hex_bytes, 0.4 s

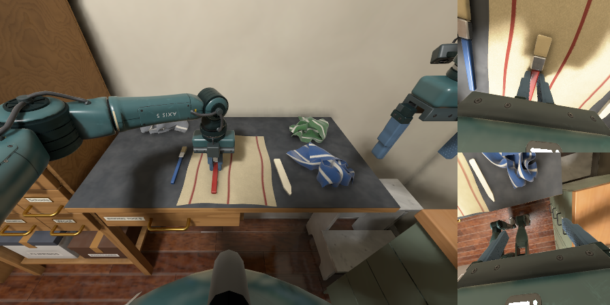R 324 214 242, 0 100 0, 100 0 0, 110. L -40 415 398, -1 100 0, 100 1 0, 15. Base. Head 0 42. Camera 1290, 0 67 74, 100 0 0

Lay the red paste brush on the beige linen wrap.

8008008008008008000008007FF805800800800B69800800800800800
